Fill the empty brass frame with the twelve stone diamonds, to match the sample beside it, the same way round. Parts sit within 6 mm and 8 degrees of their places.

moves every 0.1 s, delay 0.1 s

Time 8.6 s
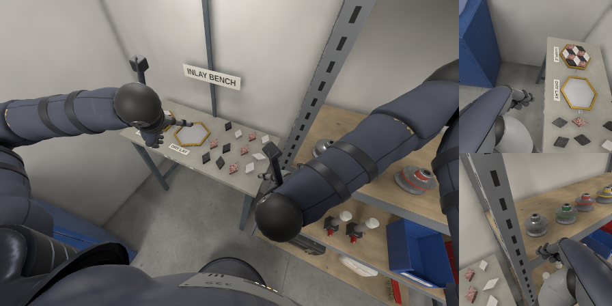C552 R535599310486574566597498523096t515488623i521606624m504606625r487607622l472604602e580531299 L456587341542573554589457489096t515512623i521394624m504394625r487393622l472396602e383553301

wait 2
R499503499499501502500
R497507497497501504500
R494511496496502506500
R492515495494503509500
R490519493492504512500
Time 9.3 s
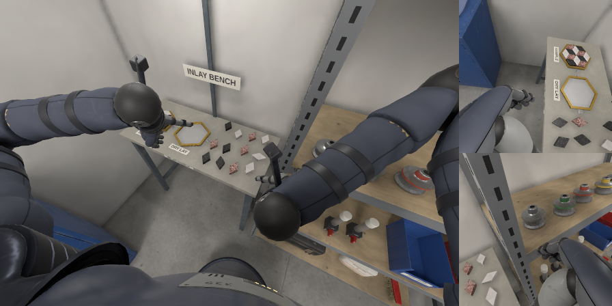C552 R533603309482575563598507520096t515488623i521606624m504606625r487607622l472604602e580533299 L456587342542573554589457489096t515512623i521394624m504394625r487393622l472396602e383553301

R487522490491505514500e509528500
R485525488489507516500
R483527486488509518500
R480527484487510520500e512537495
R478527482485511521500e516541492
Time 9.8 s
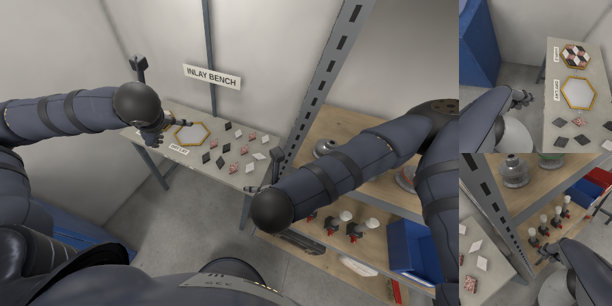C552 R524617302466579551592538502096t515488623i521606624m504606625r487607622l472604602e585548299 L456587342542573554589457489096t515512623i521394624m504394625r487393622l472396602e383553301

R477528481484513522500e515542489
R476527480483516523500e515545485
R475524480482518523500e515543482
R475523480481519523500e515544477
R476522480480521523500e515546472
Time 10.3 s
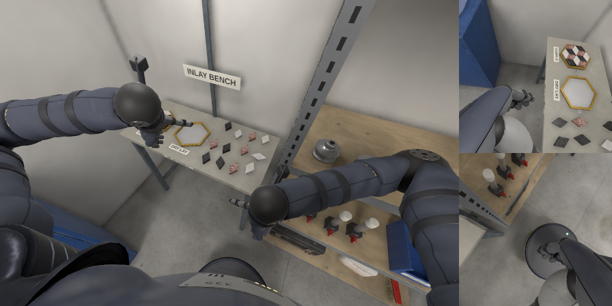C552 R509631291446574540563567460096t515488623i521606624m504606625r487607622l472604602e593572292 L456588341542573554589457489096t515512623i521394624m504394625r487393622l472396602e383554301

R478521482479523522500e515544468
R481519484479525521500e514542463
R483519486479526519500e513539460
R487519488479527518500e512536457
R491520490479528516500e512532454
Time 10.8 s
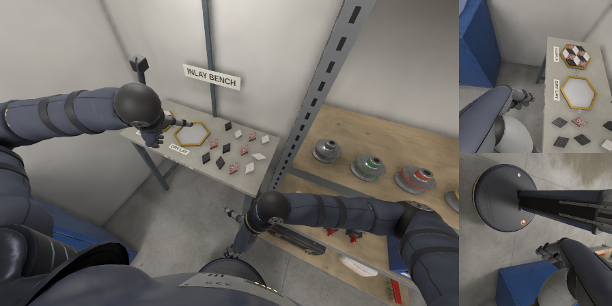C552 R498642282437567540506556417096t515488623i521606624m504606625r487607622l472604602e600596274 L456588341542573554589457489096t515512623i521394624m504394625r487393622l472396602e383554301

R495521490479528515500e511527452
R499522491480527513500e510522452
R504524491481527511500e509518452
R508525491481527509500e508513452
R511526490482526507500e507509454
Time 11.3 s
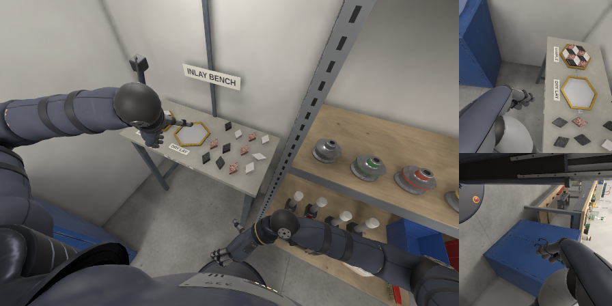C552 R497655277444569546449516415096t515488623i521606624m504606625r487607622l472604602e605610249 L456587341542573554589457489096t515512623i521394624m504394625r487393622l472396602e383553301

R514526489484525506500e507505456
R517526488485523505500e507501459
R519525487486521503500e506498463
R519524486487520502500e505497466
R519522485489518501500e504496469
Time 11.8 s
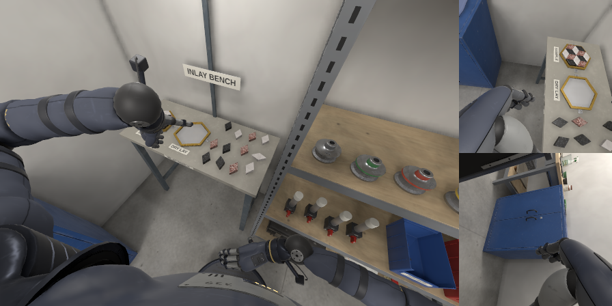C552 R507670271459579546417488446096t515488623i521606624m504606625r487607622l472604602e609612225 L456587342542573554589457489096t515512623i521394624m504394625r487393622l472396602e383553301

R519520485490516500500e504494473
R517518486492514500500e503494477
R516515488493512500500e503494481
R514512489494509500500
R511509491496507499500
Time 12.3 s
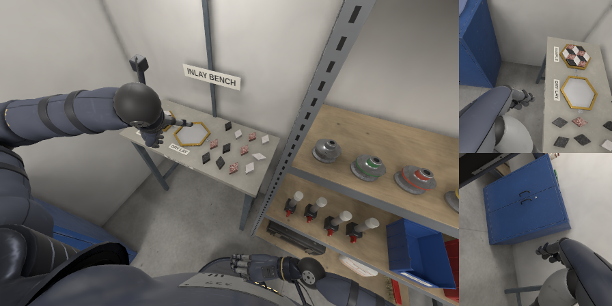C552 R517680263470586541406480474096t515488623i521606624m504606625r487607622l472604602e611609211 L456587342542573554589457489096t515512623i521394624m504394625r487393622l472396602e383553301

R508507494497505499500
R505504496498503500500
hold
R500501499
hold
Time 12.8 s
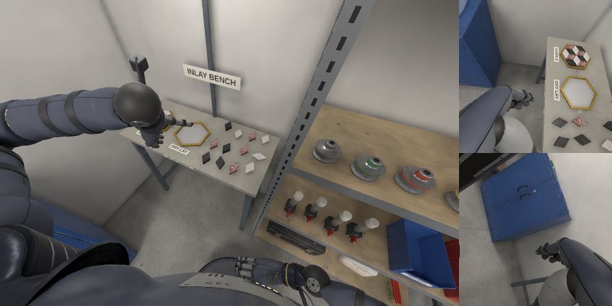C552 R520682261473588540404480481096t515488623i521606624m504606625r487607622l472604602e612607208 L456587342542573554589457489096t515512623i521394624m504394625r487393622l472396602e383553301

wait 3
Li501500500r500513502l500503502
Li502500500m501500500r501546492l502524507
Lm502500500r502561468l506556494
Li502500500r502550450l507561465
Lr501521456l504539454
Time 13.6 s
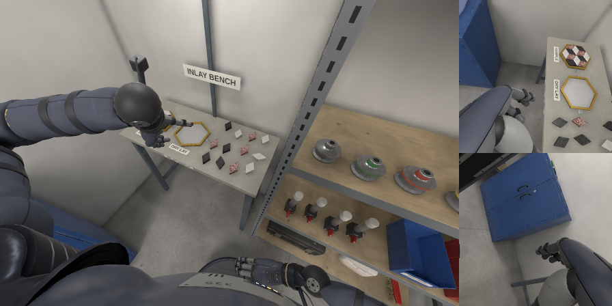C552 R520683260473588540404480481096t515488623i521606624m504606625r487607622l472604602e612607208 L456587341542573554589457489096t515512623i523395624m505394625r488438613l474423609e383553301

Lr501505475l502510464
Ll500500488
Lr501500496l501500498
L501500499r500500498l501500498
L503503498498501498500l501500498
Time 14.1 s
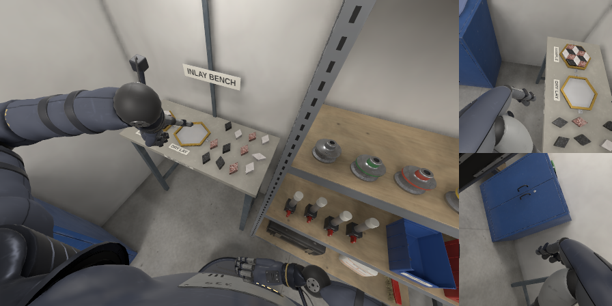C552 R520683260473588540404480481096t515488623i521606624m504606625r487607622l472604602e612607208 L456587342542573554589457489096t515512623i524395624m506394625r490460568l479462563e383553301

L507507496495502496500
L511510494492503493500l500500499
L515513491490504490500
L519515487487505488500
L524514484485505484500l500499499
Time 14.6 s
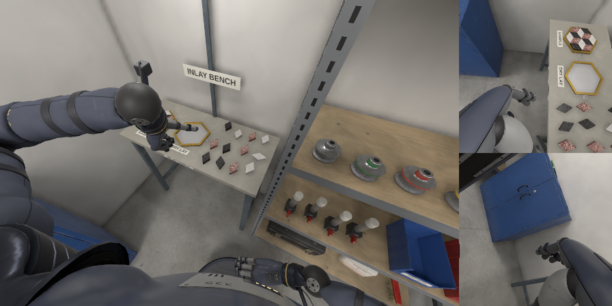C552 R520683260473588540404480481096t515488623i521606624m504606625r487607622l472604602e612607208 L461592338552573544584446491096t515512623i524395624m506394625r490460566l479462561e382555301

L528512482483505481500e497512495
L531508480481504477500e496514493
L534502479480502474500e494512492
L535494480479500471500e494512491
L535484485478498467500e494514489
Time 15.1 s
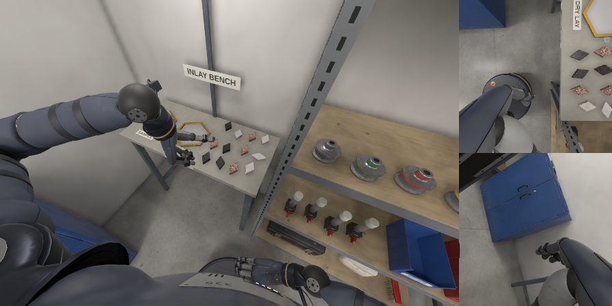C552 R520683260473588540404480481096t515488623i521606624m504606625r487607622l472604602e612607208 L478597327580557517557418509096t515512623i524395624m506394625r490460566l479461560e381561298

L533475492478494465500e494515488
L528467502478490463500
L520461515478485462500
L510458529479480463500
L498458542479476464500
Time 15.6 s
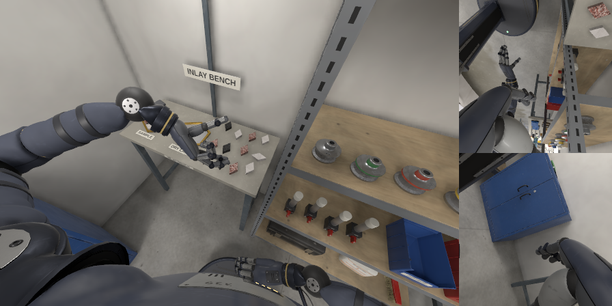C552 R520683260473588540404480481096t515488623i521606624m504606625r487607622l472604602e612607208 L496580325598502519492413549096t515512623i524395624m506394625r490460566l479461560e378568292

L485464554478472465500
L470473563478468468500
L456485569477465472500e492507483
L443499569477463476500e492505483
L433514565476461480500e494506484
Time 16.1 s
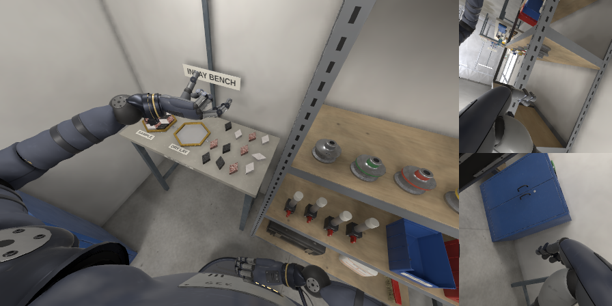C552 R520683260473588540404480481096t515488623i521606624m504606625r487607622l472604602e612607208 L483561358560469574421465550096t515512623i524395624m506394625r490460566l479461560e374574284

L427528557475462483500e494504485
L424538545475463486500e495503486
L424545533474465490500e495503486
L426552520473468493500e495501487
L432553507474471494500e496500489
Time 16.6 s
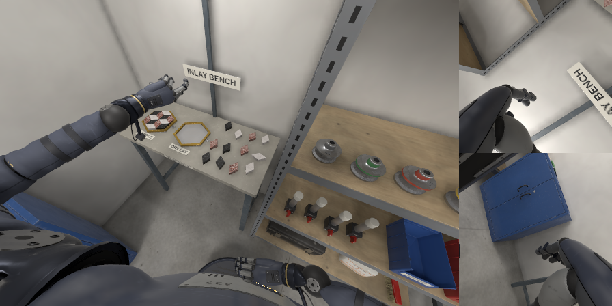C552 R520683260473588540404480481096t515488623i521606624m504606625r487607622l472604602e612607208 L441579388491505599400503491096t515512623i524395624m506394625r490460566l479461560e371575276

L439551497475473496500e496500490
L446548490476477497500e497499492
L455542485478481498500e497499492
L463536482481483498500e498499494
L471530482484486498500e498499495
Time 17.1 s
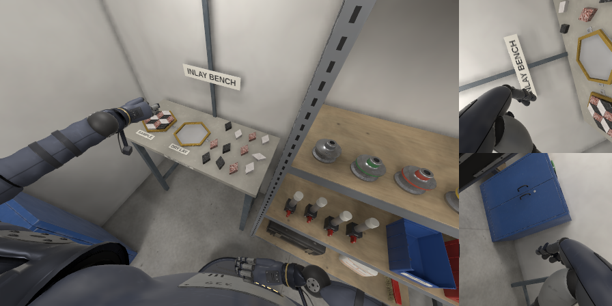C552 R520683260473588540404480481096t515488623i521606624m504606625r487607622l472604602e612607208 L407608385451548573415494447096t515512623i524395624m506394625r490460566l479461560e369574271

L478523484486490499500e499499497
L485516487489493499500e499500497
L491510491494495500500
L496505495497497500500
hold
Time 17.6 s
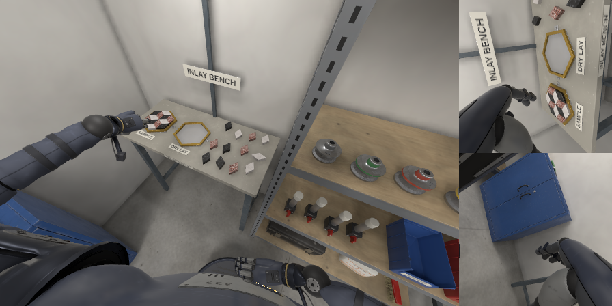C552 R520683261473588540404480481096t515488623i521606624m504606625r487607622l472604602e612607208 L396620376441563550426482435096t515512623i524395624m506394625r490460566l479461560e368574268

L500500500
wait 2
R500501500 L500501500
R500506500e499507497 L500506500e500506500
R500513500e499514497 L500513500e500514500
R500519500e500519499 L500519500e500520500
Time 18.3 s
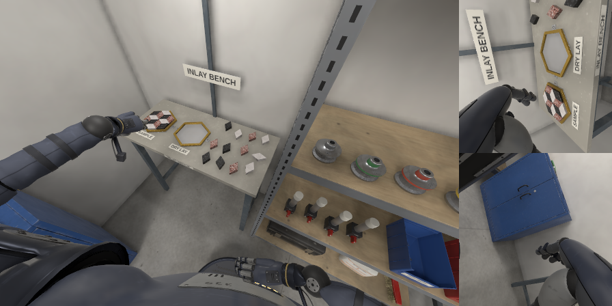C552 R520683261473588540404480481096t515488623i521606624m504606625r487607622l472604602e612608207 L395621376441564549427482435096t515512623i524395624m506394625r490460566l479461560e368574269

R500524501e499522501 L500524500e501523500
R500526500e499522501 L500526500e501524500
R500522500e500520500 L500522500e500521500
R500519500e500520500 L500519500e500519500
R500518500e500520499 L500518500e500519500
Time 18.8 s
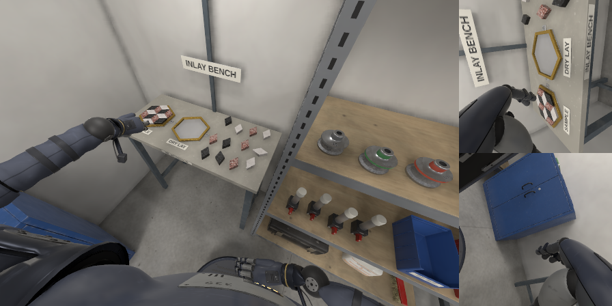C552 R520684260473588540404480481096t515488623i521606624m504606625r487607622l472604602e611608207 L395622376441564549427482435096t515512623i524395624m506394625r490460566l479461560e368575268

R500520500e500520500 L500519500e500520500
R500520500e500520500 L500520500e500520500
R500520500e500520500 L500520500e500520500
R500519500e501519500 L500519500e500519500
R501516500e501518499 L500516500e499517500
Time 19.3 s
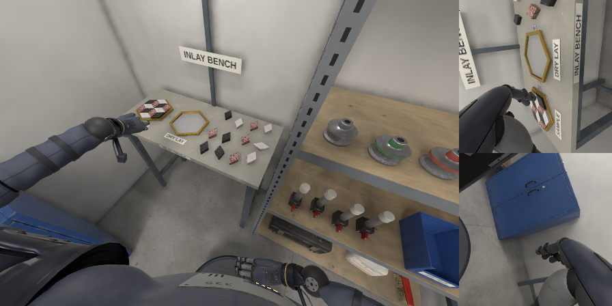C552 R520684260473588540404480481096t515488623i521606624m504606625r487607622l472604602e611608207 L395622376441564549427482435096t515512623i524395624m506394625r490460566l479461560e368575268

R500511500e502515498 L501511500e499513500
Re501508499 Le499506500
hold
hold
hold
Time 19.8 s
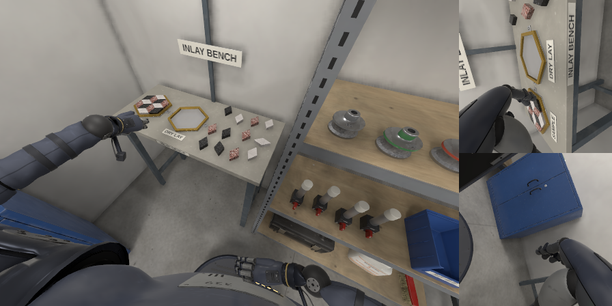C552 R520682261473588540404480481096t515488623i521606624m504606625r487607622l472604602e612608207 L395620376441564549427482435096t515512623i524395624m506394625r490460566l479461560e368574269

hold
B502500502
B511500513
B526501530
L499502503 B539502544
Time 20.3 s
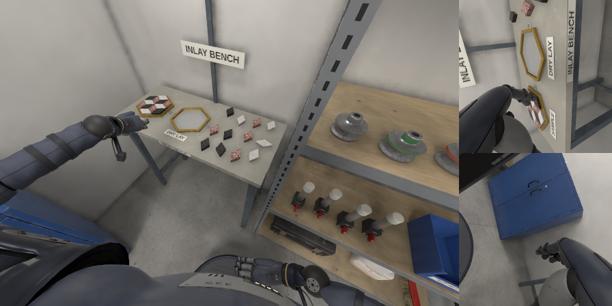C551 R520683261473588540404480480096t515488623i521606624m504606625r487607622l472604602e611608206 L395620376441564549427482434096t515512623i524395624m506394625r490460566l479461560e368574271

L498504504 B544502548
B539501543
B526501529
L500497496 B511500510
R500499495 L501496496 B504500490
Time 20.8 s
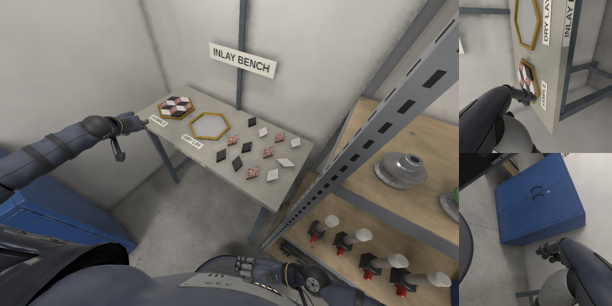C552 R520683260473588539404480481096t515488623i521606624m504606625r487607622l472604602e611607204 L395621375441564548427482435096t515512623i524395624m506394625r490460566l479461560e368573267

B506500473
R502500501500501500500 L503500502 B512500459
B517499446
L502502503 B520499437
L502500500500501500500 B521499433
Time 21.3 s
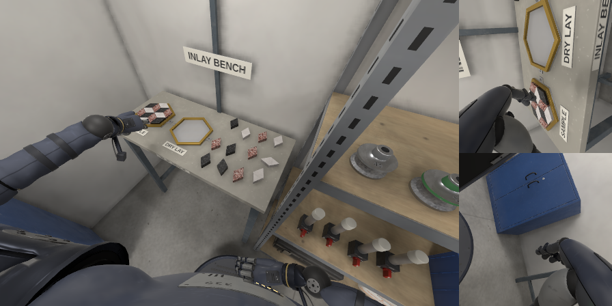C552 R520682260474588540404480481096t515488623i521606624m504606625r487607622l472604602e612607208 L396621376441564549426482435096t515512623i524395624m506394625r490460566l479461560e367574264

B521499432
B520499434
B518499440
B515499450
L499499499 B512499464
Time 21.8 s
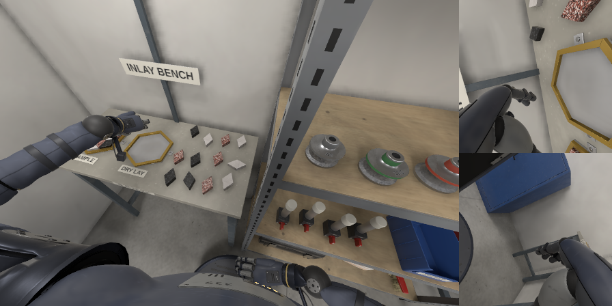C552 R520683260474588540404480481096t515488623i521606624m504606625r487607622l472604602e612607208 L396621376441564549426482435096t515512623i524395624m506394625r490460566l479461560e367574265

B507500480
R499500499 L498499498
L497500498500499500500
hold
hold
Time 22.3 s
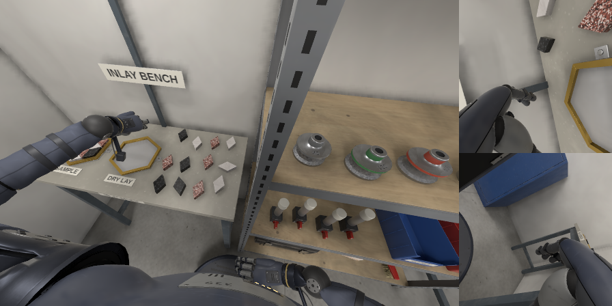C552 R520683261474588540404480481096t515488623i521606624m504606625r487607622l472604602e612608207 L395620376441564549427482435096t515512623i524395624m506394625r490460566l479461560e368574269

hold
L501500500
hold
hold
hold
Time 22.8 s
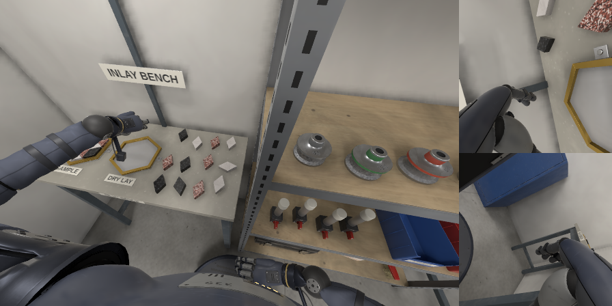C552 R520683260474588540404480481096t515488623i521606624m504606625r487607622l472604602e612608207 L395621376441564549427482435096t515512623i524395624m506394625r490460566l479461560e368574269

hold
L503506496494498496500t500494501i500510501m500507500
L506512492488497492500t500488501i500515501m500512500
L511513490486498490500t500488501i500514500m500512500
L515512489485499488500t500487500i500511500m500512500
L518509489486501488500t500488500i500512500m500512500
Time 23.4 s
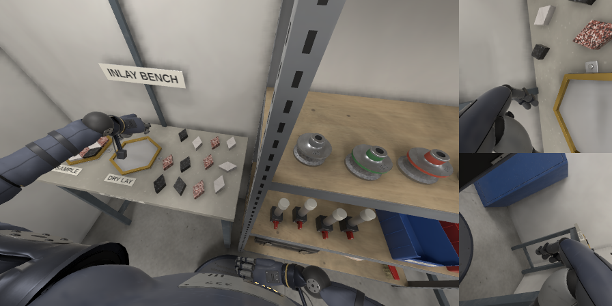C552 R520683260474588540404480481096t515488623i521606624m504606625r487607622l472604602e611608206 L398625372447576537427480435080t515502624i524409625m506404625r490460566l479461560e369575271

L521507488486503488500t500487500i500506500m500512500
L523505488487505488500t500494500i500505500m500506500
L525502489488506487500t500496500i500503500m500505500
L526504488488507487500t500501500i500501500m500501500
L526506488489509487500t500496500i500502500m500503500r500500499l500500499
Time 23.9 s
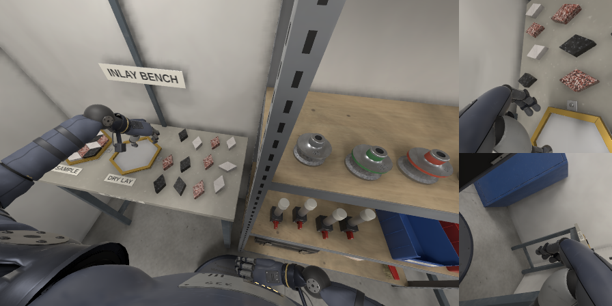C552 R520683260474588540404480481096t515488623i521606624m504606625r487607622l472604602e611608207 L411629365468593517418482446054t515488624i524419625m506418625r490460566l479461560e372579275

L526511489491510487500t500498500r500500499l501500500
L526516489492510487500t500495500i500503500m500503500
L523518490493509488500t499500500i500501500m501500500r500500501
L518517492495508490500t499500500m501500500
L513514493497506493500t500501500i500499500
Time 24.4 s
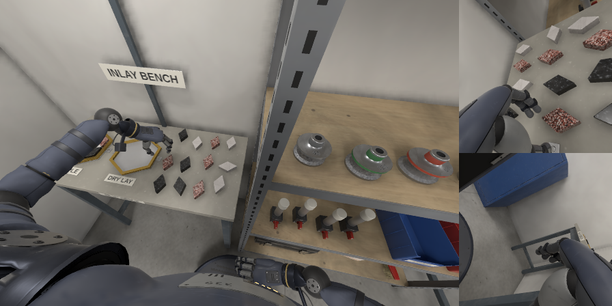C552 R520683260474588540404480481096t515488623i521606624m504606625r487607622l472604602e611608206 L426636358494600504407495464047t515484624i524422625m506421625r490460566l479461559e377587278

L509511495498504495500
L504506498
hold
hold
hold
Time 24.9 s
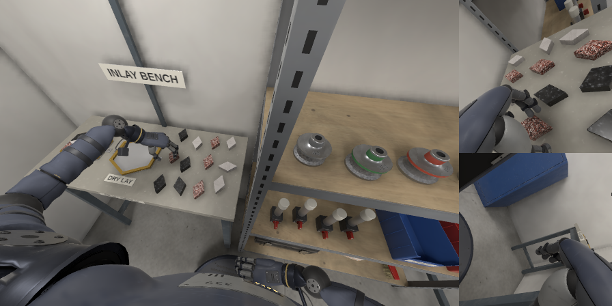C552 R520683260474588540404480481096t515488623i521606624m504606625r487607622l472604602e611608206 L431641356502600501404502470049t515485624i524421625m507421625r490460566l479461560e379591278

L500492500
L501484502
L503482508
L506486514
L508497518500499500500
